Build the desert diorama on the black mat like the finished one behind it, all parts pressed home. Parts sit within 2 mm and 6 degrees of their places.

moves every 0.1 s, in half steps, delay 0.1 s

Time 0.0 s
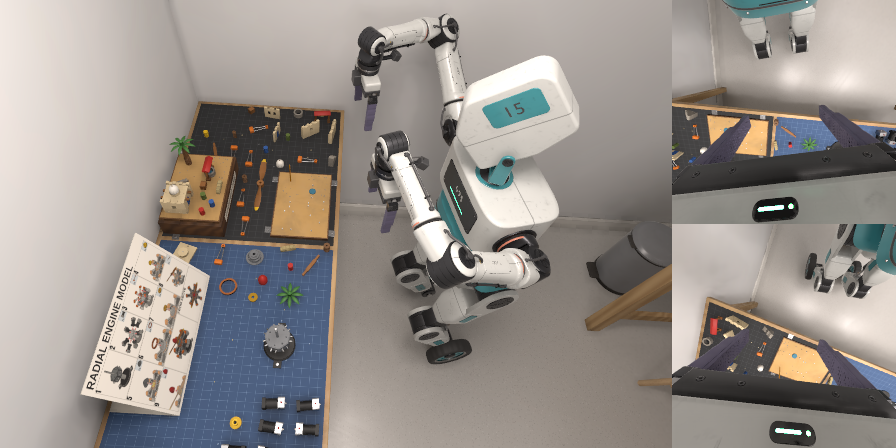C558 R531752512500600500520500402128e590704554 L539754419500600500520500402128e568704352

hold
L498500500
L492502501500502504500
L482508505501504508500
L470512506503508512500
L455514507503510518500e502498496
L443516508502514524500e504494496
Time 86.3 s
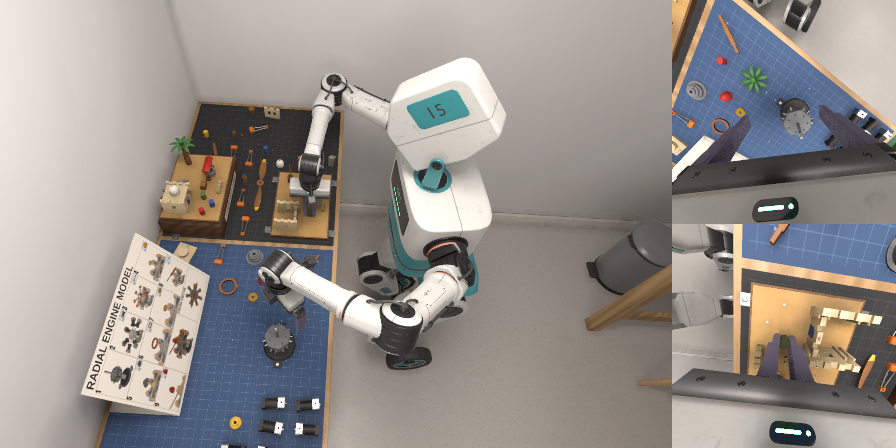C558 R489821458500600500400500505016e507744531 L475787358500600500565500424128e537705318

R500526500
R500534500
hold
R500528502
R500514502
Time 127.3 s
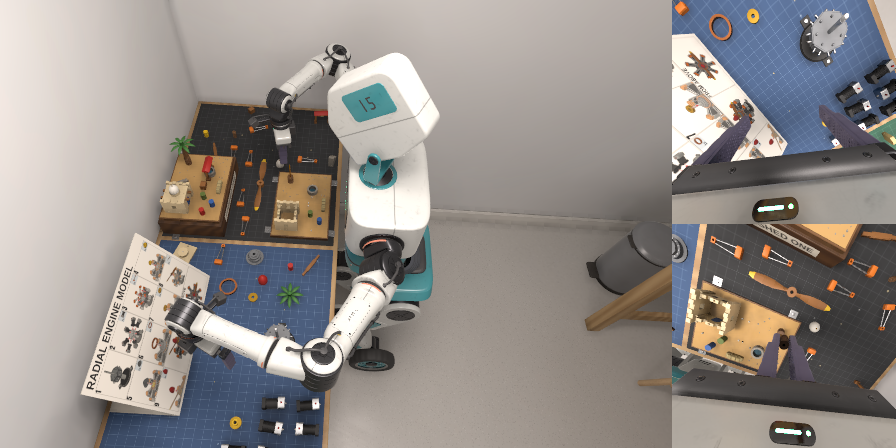C558 R468793495499600500479500598017e510735558 L428787328500600500586500449128e499722304

R514510499
R504510500
R500508500
hold
hold
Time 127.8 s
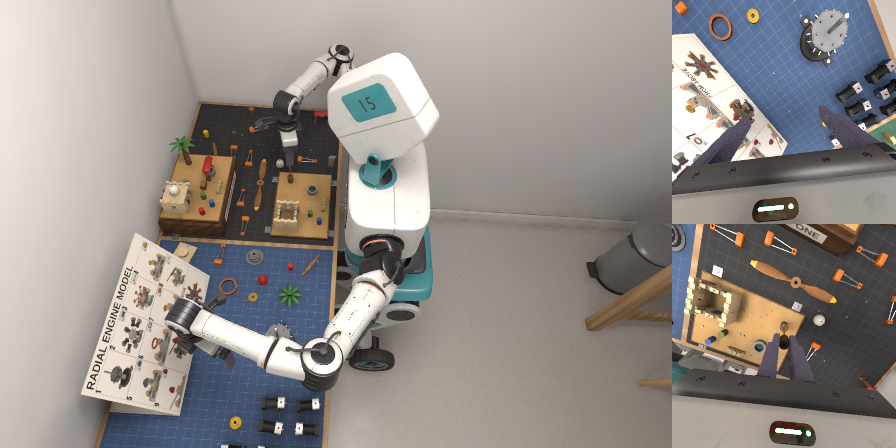C558 R470795495500600500479500598017e511736558 L428787328500600500586500449128e499722304

R500504500500500502500
R498508500500500504500
R498512500
R500516500
R500520500
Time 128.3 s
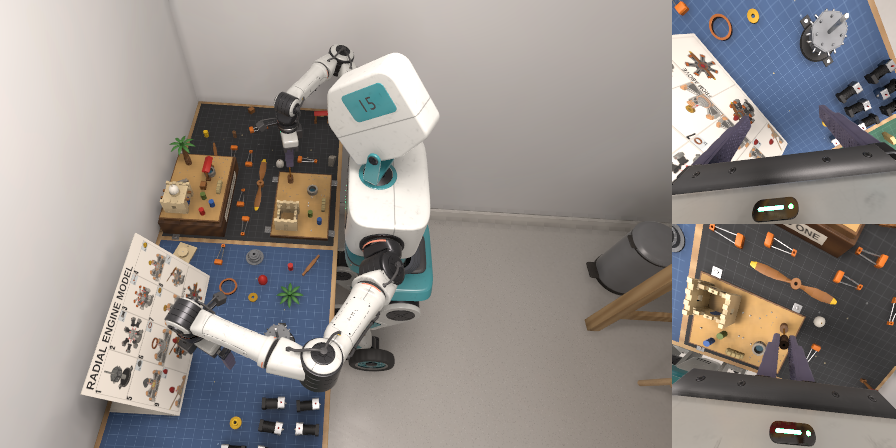C558 R470797495498600500479500598017e511737559 L428787328500600500586500449128e499722304

R500524500
R502528500
R502534500e504502502
R502542500e502508502
R502550500e498516500
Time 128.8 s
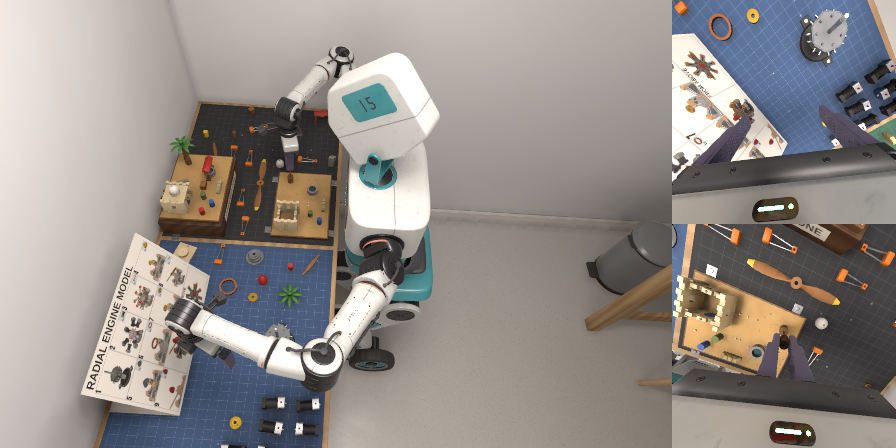C558 R470802495498600500479499598017e512738559 L428787328500600500586500449128e499722304

R502554500e498518500
R502554500e498518500
R502546500e498516500
R502538500e500508500
R502530500e500506500
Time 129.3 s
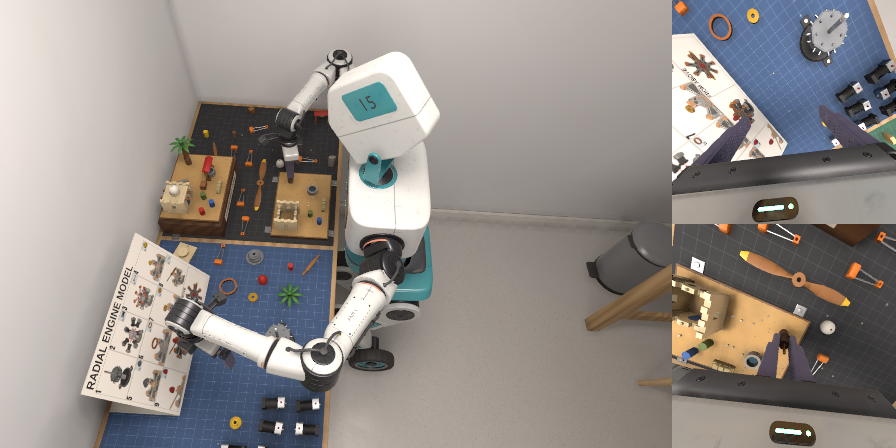C558 R470813495498600500479499598017e511742559 L428787328500600500586500449128e499721304

R502530500
R502530500
hold
R502514500
R502502500
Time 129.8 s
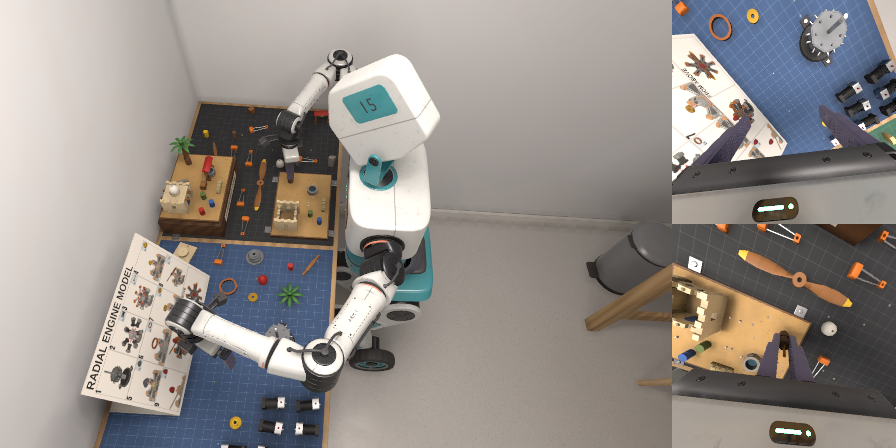C558 R470814495497600500479499598017e512742559 L428787328500600500586500449128e499723304

R502500500
R502498500
hold
hold
R502498500500500500511
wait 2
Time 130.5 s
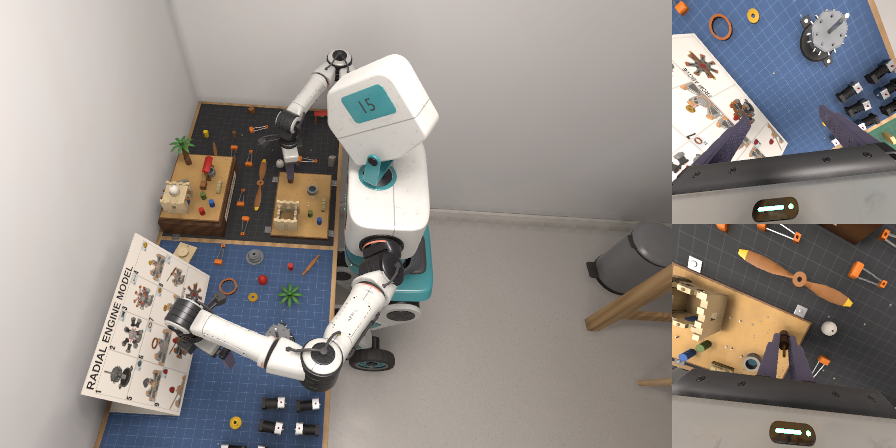C558 R470814495498600500479500598017e511742559 L428787328500600500586500449128e499723304

hold
hold
hold
R500498500
R500480500
R500460500
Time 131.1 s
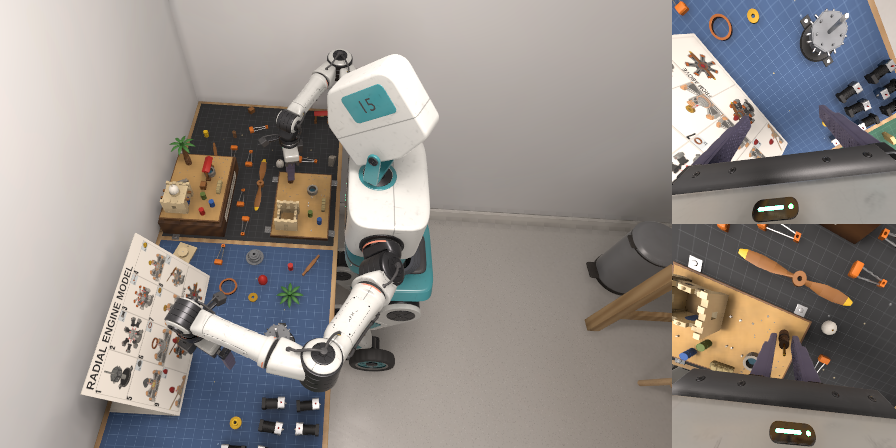C558 R470814495498600500479500598028e512742559 L428787328500600500586500449128e499723304

R500446500
R500440500
R500440500
R498446502
R489460509
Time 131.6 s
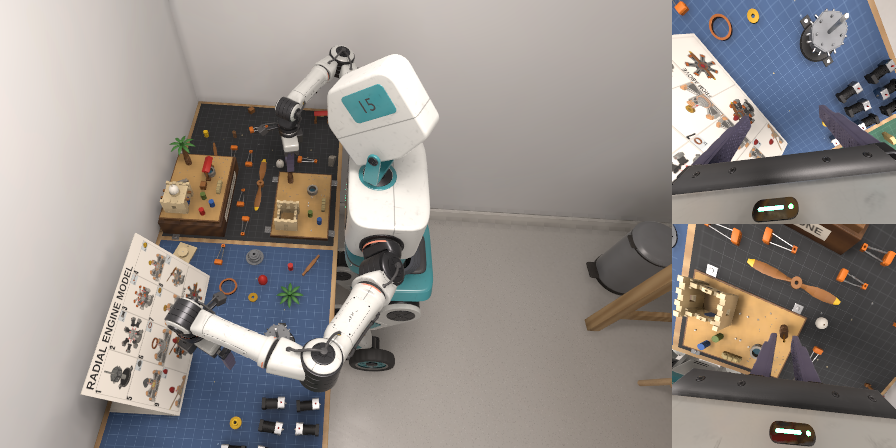C558 R470798496498600500479500598028e512737559 L428787328500600500586500449128e499723304

R479478521500500498503
R459494539
R444506554
R433516568e502506502
R425524575e496506500
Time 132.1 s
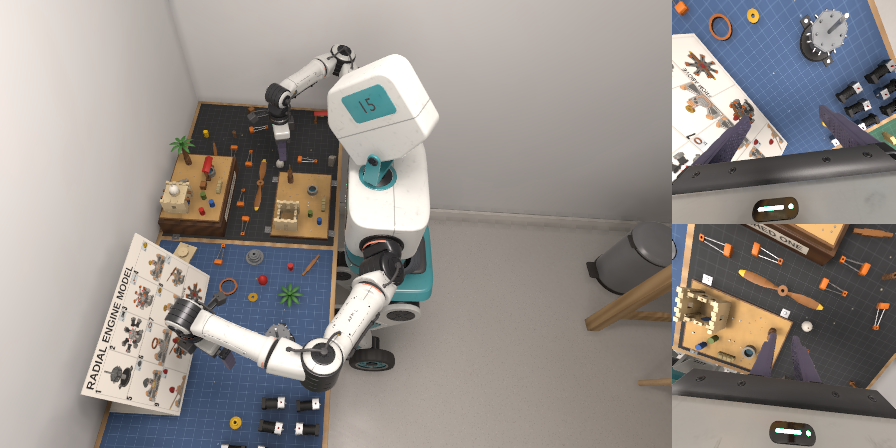C558 R460795505499600500479500598031e512738559 L428787328500600500586500449128e499722304

R420530577e488504495
R420534577
R418534579
R418536579
R420536577502500500500
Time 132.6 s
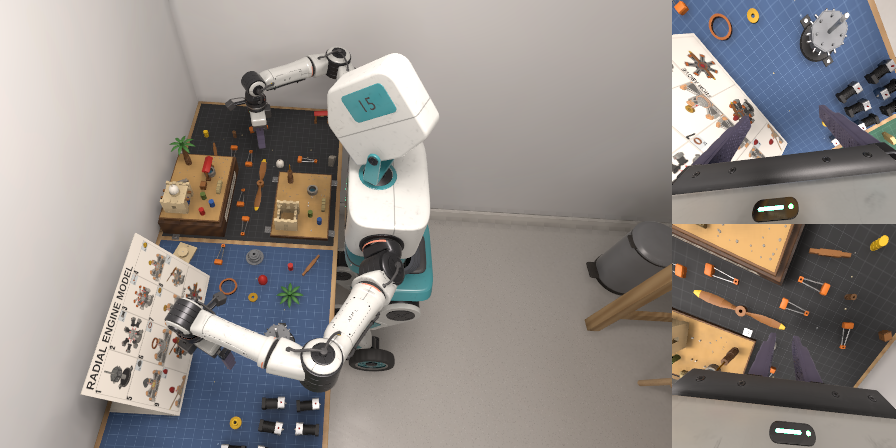C558 R439803526500600499479501598031e507740556 L428787328500600500586500449128e499722304

R420534577
R420532577
R425530573
R436526560
R449522547
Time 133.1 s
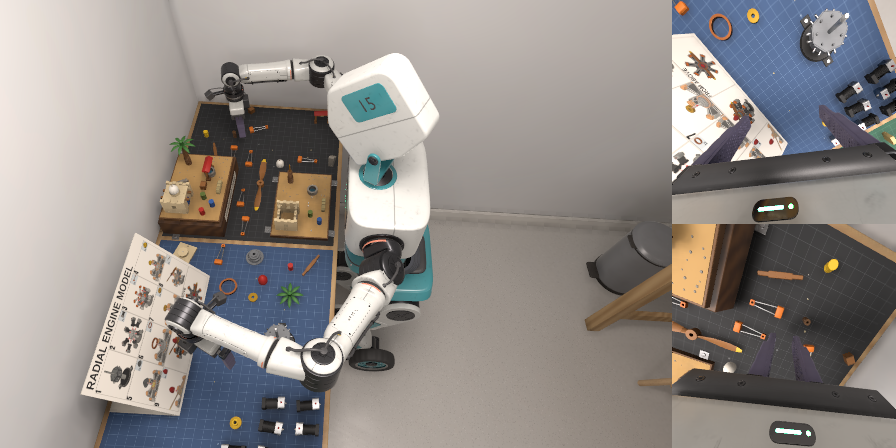C558 R420811544501600499479501598031e495742549 L428787328500600500586500449128e499722304

R466516530
R479508519
R489504507
R494502502
R498500500
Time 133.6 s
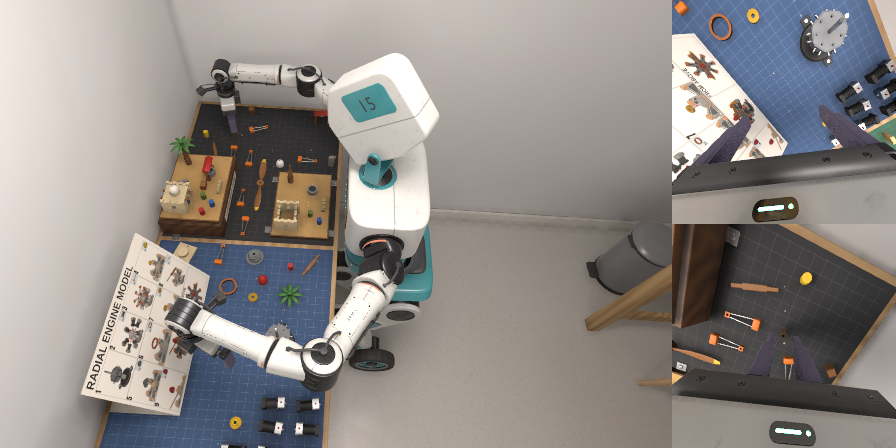C558 R412815552500600500479500598031e486744541 L428787328500600500586500449128e499722304

hold
R500502500
R498512498
R498526496
R498536498
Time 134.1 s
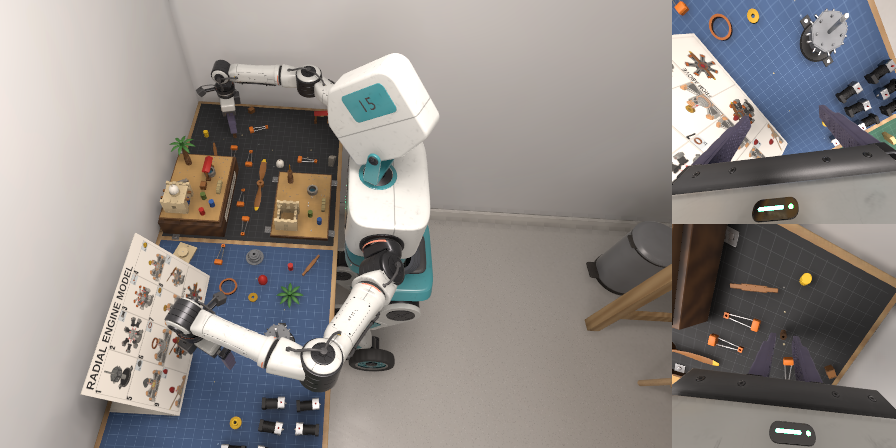C558 R412816552500600500479500598031e486746541 L428787328500600500586500449128e499722304

R500540498
R500532498
R498518500500498500477
R498508500
R500502500500500500500
